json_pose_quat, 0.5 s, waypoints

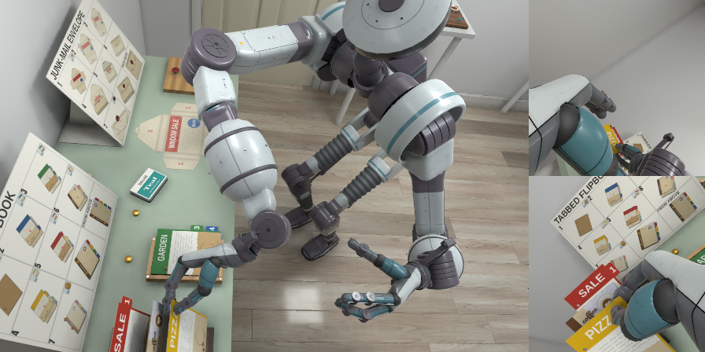R 853 296 954, 71 58 -40, 50 -81 -30, 0, tips 26 66 146, 30 83 157, 5 87 156. L 515 418 1033, 65 -76 8, -75 -65 -13, 119, tips 21 13 152, 30 -130 154, 6 -130 154. Base. Camera 928 509 1773, -41 -42 -81, -84 52 15
{"right": {"position": [0.853, 0.296, 0.954], "rotation": [0.266, -0.822, -0.148, -0.480], "gripper": 0.000, "thumb": [0.026, 0.066, 0.146], "index": [0.030, 0.083, 0.157], "middle": [0.005, 0.087, 0.156]}, "left": {"position": [0.515, 0.418, 1.033], "rotation": [0.262, 0.595, -0.326, 0.686], "gripper": 0.119, "thumb": [0.021, 0.013, 0.152], "index": [0.030, -0.130, 0.154], "middle": [0.006, -0.130, 0.154]}, "base": [0.000, 0.000, 0.000]}

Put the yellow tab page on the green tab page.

{"right": {"position": [0.857, 0.293, 0.962], "rotation": [0.290, -0.823, -0.148, -0.465], "thumb": [0.027, 0.077, 0.140], "index": [0.030, 0.074, 0.155]}}
